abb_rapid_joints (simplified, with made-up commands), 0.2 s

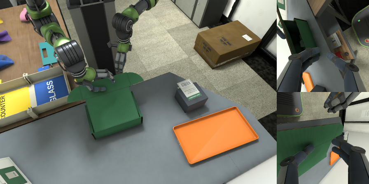R joints -16 -12 121 1 -105 -76, 371 -41 173, 1 67 -75, -7 74 66, 46, tips 0 -32 145, 12 31 146, -12 31 146. L joints -52 -36 126 0 -90 18, 248 51 108, 54 -36 -76, -63 43 -65, 17, tips 0 18 145, 12 -16 147, -12 -16 146. Torso joints 792. Base. Camera 861 -57 821, -52 18 -84, 32 95 0
T_ROB_R: MoveAbsJ [-16.3,-11.9,121.0,0.9,-105.5,-76.1], v10, fine, tool0;
T_ROB_R: g_MoveTo 45.8;
T_ROB_R: Set_thumb [0.0,-31.8,145.4];
T_ROB_R: Set_index [11.5,31.1,146.4];
T_ROB_R: Set_middle [-11.5,31.1,146.4];
T_ROB_L: MoveAbsJ [-52.0,-36.0,126.5,-0.1,-90.4,18.1], v10, fine, tool0;
T_ROB_L: g_MoveTo 16.9;
T_ROB_L: Set_thumb [0.0,17.7,145.4];
T_ROB_L: Set_index [11.5,-16.3,146.8];
T_ROB_L: Set_middle [-11.5,-16.2,146.4];
Set_torso [792.2];
Set_base [0.0,0.0,0.0];

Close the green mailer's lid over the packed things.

T_ROB_R: MoveAbsJ [-16.0,-7.5,110.3,0.0,-102.6,-76.2], v300, fine, tool0;
T_ROB_R: g_MoveTo 47.5;
T_ROB_R: Set_thumb [0.0,-33.7,145.5];
T_ROB_R: Set_index [11.5,31.2,146.3];
T_ROB_R: Set_middle [-11.5,31.2,146.4];
T_ROB_L: MoveAbsJ [-51.9,-36.2,126.6,0.0,-90.4,18.0], v10, fine, tool0;
T_ROB_L: g_MoveTo 51.8;
T_ROB_L: Set_thumb [0.0,37.7,145.4];
T_ROB_L: Set_index [11.5,-36.3,146.8];
T_ROB_L: Set_middle [-11.5,-37.2,146.4];
Set_base [0.1,0.0,0.0];
